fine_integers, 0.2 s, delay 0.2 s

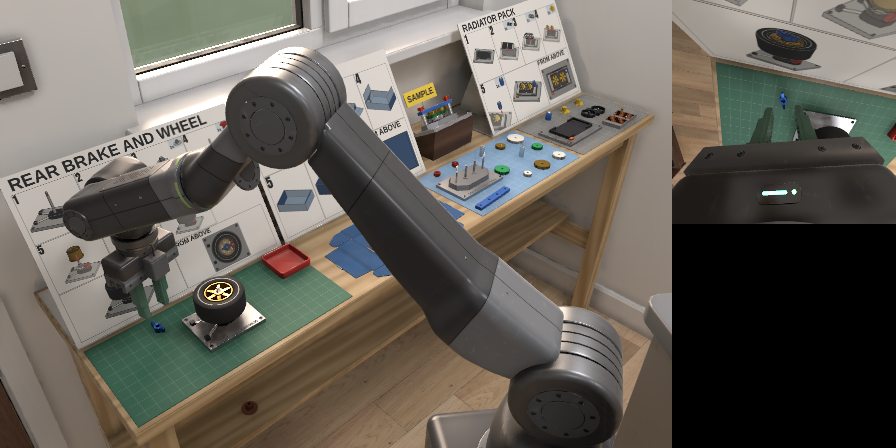R 395 542 61, 0 0 -100, 79 -62 0, 30. Camera -390 294 741, 82 -6 -57, -9 -100 -3
39503,54178,6067,28239,13762,-60,2972

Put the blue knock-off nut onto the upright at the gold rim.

39530,54347,4134,28138,13865,44,2972
